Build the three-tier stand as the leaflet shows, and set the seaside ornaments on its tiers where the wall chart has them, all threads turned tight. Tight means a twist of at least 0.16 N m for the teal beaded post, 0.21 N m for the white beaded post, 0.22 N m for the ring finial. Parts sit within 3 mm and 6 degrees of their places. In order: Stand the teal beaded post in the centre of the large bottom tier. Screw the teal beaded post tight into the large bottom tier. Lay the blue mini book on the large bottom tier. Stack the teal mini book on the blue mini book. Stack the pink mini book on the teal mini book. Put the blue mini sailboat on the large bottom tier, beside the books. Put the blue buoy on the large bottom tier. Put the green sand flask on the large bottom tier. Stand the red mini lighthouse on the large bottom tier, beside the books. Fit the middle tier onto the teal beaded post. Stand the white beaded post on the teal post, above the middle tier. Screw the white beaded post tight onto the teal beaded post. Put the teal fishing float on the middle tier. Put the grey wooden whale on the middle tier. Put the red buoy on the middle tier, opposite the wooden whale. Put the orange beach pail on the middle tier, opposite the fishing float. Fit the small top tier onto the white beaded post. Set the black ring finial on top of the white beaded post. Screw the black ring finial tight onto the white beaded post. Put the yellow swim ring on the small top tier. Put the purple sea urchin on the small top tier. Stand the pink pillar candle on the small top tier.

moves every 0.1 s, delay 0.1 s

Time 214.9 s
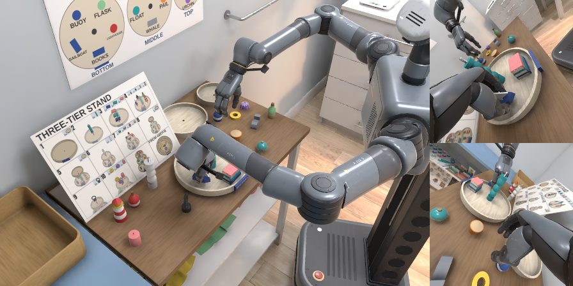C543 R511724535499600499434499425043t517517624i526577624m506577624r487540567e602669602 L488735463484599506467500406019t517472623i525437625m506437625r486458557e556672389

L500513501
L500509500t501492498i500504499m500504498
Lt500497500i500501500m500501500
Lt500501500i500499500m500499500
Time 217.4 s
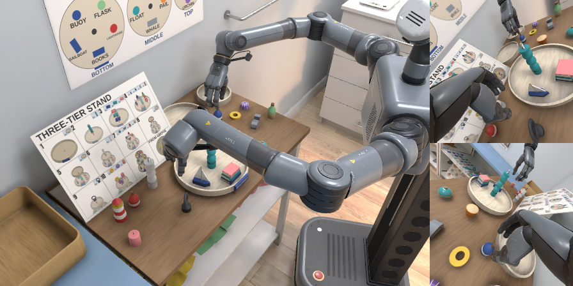C543 R501724548500600499455499411043t517517624i526577624m506577624r487540567e595673597 L468712453495600500537502407042t516483624i526424624m506424625r487460566e557662390

L472501486502470496500
L472501486502470496500
L471501486502471496500
L471502486503471497500e494497511
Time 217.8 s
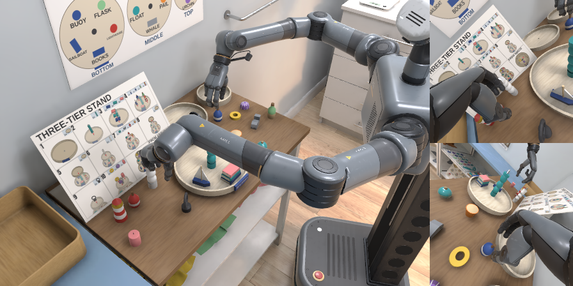C543 R501724548499600500455499411043t517517624i526577624m506577624r487540567e595673597 L456713446502600503574501432042t516483624i526424624m506424625r487460566e554662394

L472503486504471499500e494495510
L472504485504471499500
L472504485504470499500
L472504486505470499500
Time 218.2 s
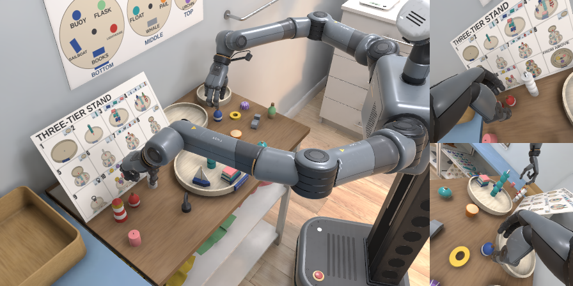C543 R501724548499600500455499411043t517517624i526577624m506577624r487540567e595673597 L444714440503599511596501471042t516483624i526424624m506424625r487460566e551661399

L472504486505471499500
L473505486504471500500
L474506486504471501500
L477506488503475501500
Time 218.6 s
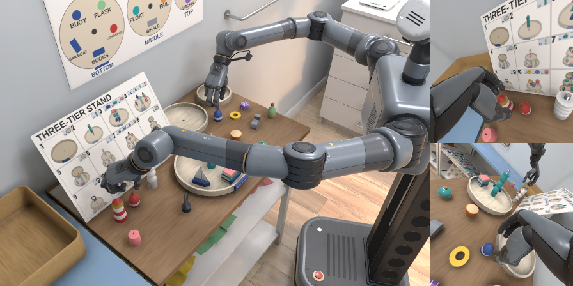C543 R501724548499600500455499411043t517517624i526577624m506577624r487540567e595673597 L432716434497598519599500514042t516483624i526424624m506424625r487460566e547664409

L482506491502481501500
L490504496501490501500
L497502499500497500500
L500500499
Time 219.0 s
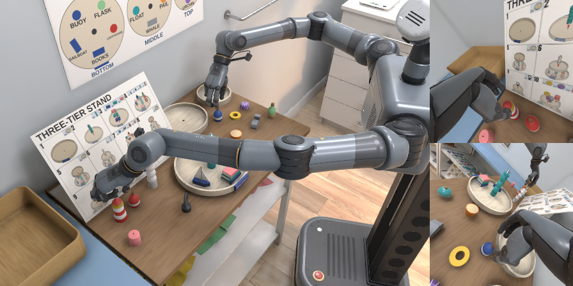C543 R501724548500600500455499411043t517517624i526577624m506577624r487540567e595673597 L427717432493598521595500531042t516483624i526424624m506424625r487460566e544668417

hold
R500502500
R500511501
R500521501
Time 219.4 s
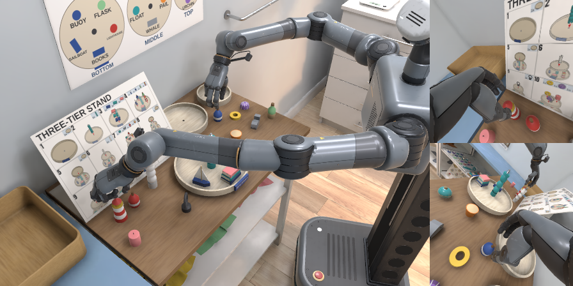C543 R501727549500600499455499411043t517517624i526577624m506577624r487540567e595674597 L427717432493598520595500531042t516483624i526424624m506424625r487460566e544668417

R500526500
R500527500e500508499
R500524500
R501520500
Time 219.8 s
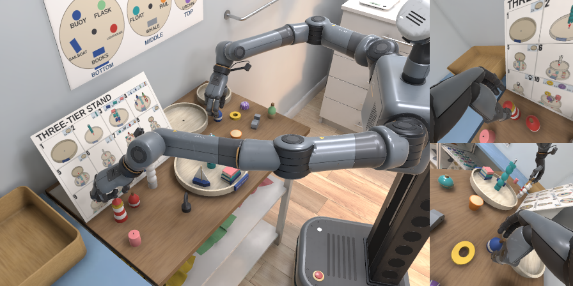C543 R501737548500600499455499411043t517517624i526577624m506577624r487540567e594678597 L427717432493598520595500531042t516483624i526424624m506424625r487460566e544667417

R501512500
hold
hold
Rt500504500i500498500m500497500
Rt500506500i500496500m500495500
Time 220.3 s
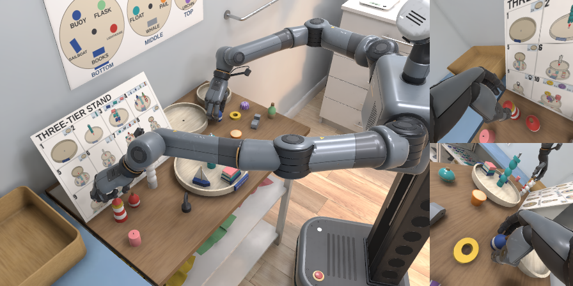C543 R501740548500600499455499411041t517518624i526576624m506576624r487540567e594679597 L427717432494598520595500531042t516483624i526424624m506424625r487460566e544667417

Ri500496500
Rt500505500i500496500m500495500
Rt500504500i500496500m500495500
Rt500504500i500496500m500495500
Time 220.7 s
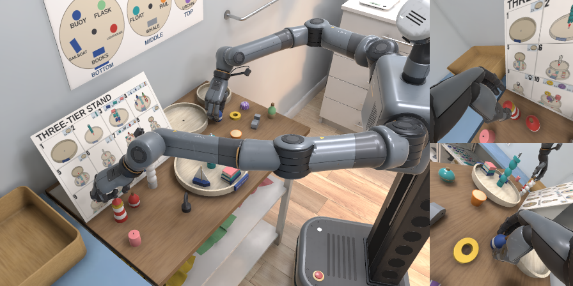C543 R501740548500600499455499411029t517524624i526571624m506570625r487540567e594679597 L427717432494598520595500531042t516483624i526424624m506424625r487460566e544667417

Rt500499500i500496500m500501500
Rt500502499i500501500m500499499
Rt501507499i500499500m500497499r500500498
Rt501509498m500496499r500500497
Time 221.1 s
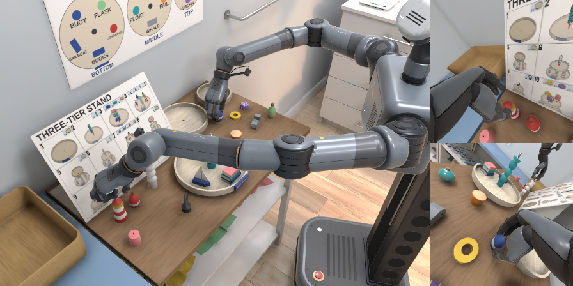C543 R501740548500600499455499411029t517525623i526570625m506569624r487540566e594679597 L427717432494598520595500531042t516483624i526424624m506424625r487460566e544667417

Ri500497499r500500497
Ri500496499m500495499r500500497
Rr500500497
Rt500507499r500500497
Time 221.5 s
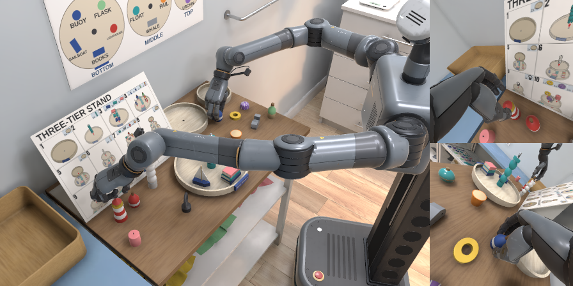C543 R501740548500600499455499411027t517526623i526570624m506569625r487540562e594679597 L427717432494598520595500531042t516483624i526424624m506424625r487460566e544667417

Rr500500497
R500498499t500508499r500500497
R498487495t501509498
R495475488r500501498
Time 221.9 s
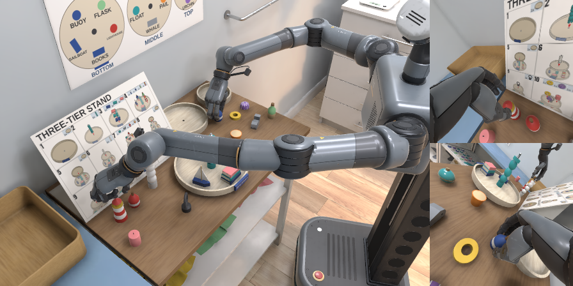C543 R501736547499600499455499411027t517526624i526570624m506569625r487540559e594678596 L427717432494598520595500531042t516483624i526424624m506424625r487460566e544667417

R491472476i500496499
R486476465m500495498r500501499e480491484
R483483458r500501499e476491479
R482490455 Le500498501
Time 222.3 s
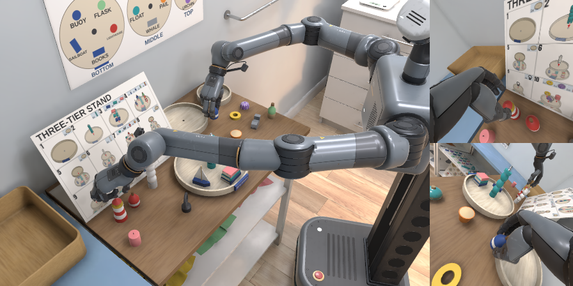C543 R495727531500600500455500411027t517526623i526570624m506569624r487542557e586674590 L427718432494598520595500531042t516483624i526424624m506424625r487460566e544668417

R482494455
R482495455t501510498r500501499
R483498455
R482499454
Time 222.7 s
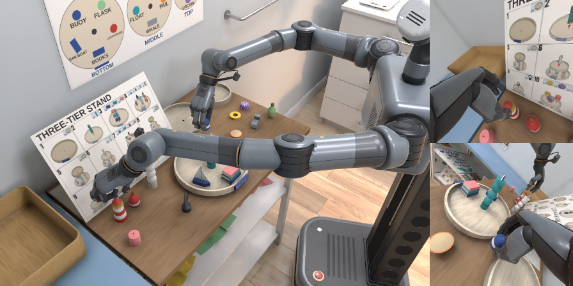C543 R488726514500600499455500411027t517526623i526570624m506569624r486543556e576674577 L427717432493598520595500531042t516483624i526424624m506424625r487460566e544667417

R482501454
R482501455
R482503455
R482506457e487500449
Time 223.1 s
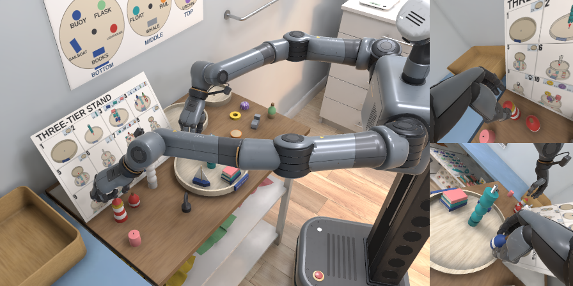C543 R479727491501600499455500411027t517526623i526570624m506569624r486543556e568676558 L427717432493598520595500531042t516483624i526424624m506424625r487460566e544667417

R485509464
R489510474
R494506487
R498502497
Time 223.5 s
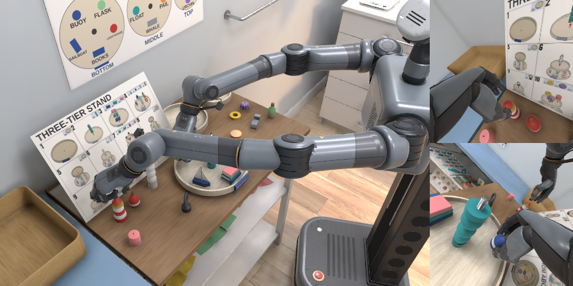C543 R476730482500600500455500411027t517526623i526570624m506569624r486543556e565676540 L427718431494598520595500531042t516483624i526424624m506424625r487460566e544667417

hold
hold
hold
hold
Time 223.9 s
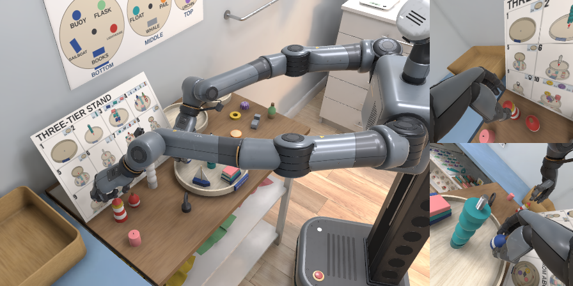C543 R475730482500600499455499411027t517526623i526570624m506569624r486543556e565676541 L427717432494598520595500531042t516483624i526424624m506424625r487460566e544667418

R500507500
R500513500
R500513500
R500509500t500507499m500496499
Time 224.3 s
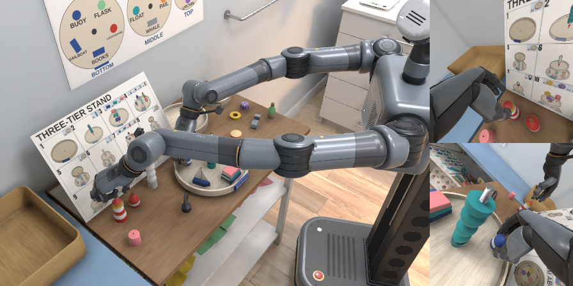C543 R475735482500600499455499411027t517526623i526570624m506569624r486543556e565678540 L427717432494598520595500531042t516483624i526424624m506424625r487460566e544667418

Rt500502500i500499500m500499500
Rt500499500i500501500m500501500
Rt500499500i500502500m500502500
R500501500t500498500i500502500m500502500
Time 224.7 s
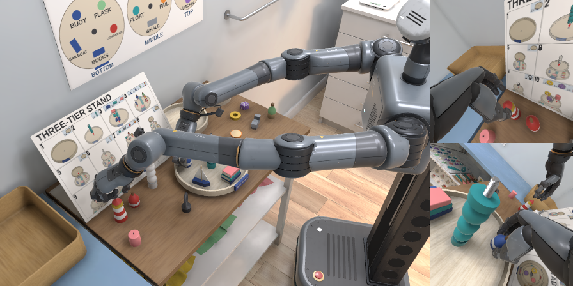C543 R475735482500600499455499411030t517524624i526571624m506570625r486543556e565679539 L427717432493598520595500531042t516483624i526424624m506424625r487460566e544667417

Rt500498500i500503500m500502500
Rt500496500i500504500m500504500
Rt500496500i500502500r500499503
Rr500498506
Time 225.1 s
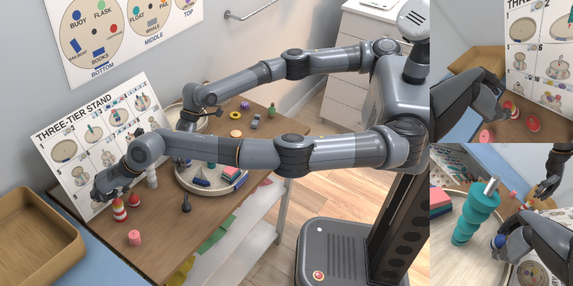C543 R475736482500600499455499411037t516520624i526575624m506574625r486542557e565679539 L427717432493598520595500531042t516483624i526424624m506424625r487460566e544667417

Rr500498508
Rr500499506
Rr500500504
hold
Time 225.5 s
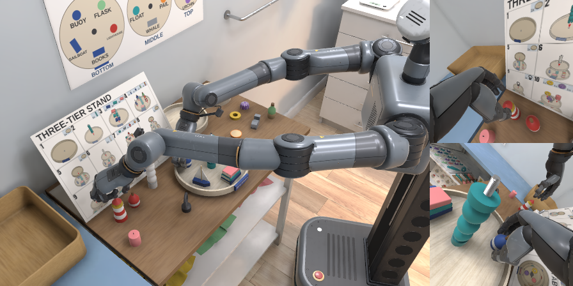C543 R475736482500600499455499411039t516519624i526575624m506575625r487541565e565679539 L427717432493598520595500531042t516483624i526424624m506424625r487460566e544667417

Rr500500502
hold
R500498500
R500487500
R500474501
R502465501
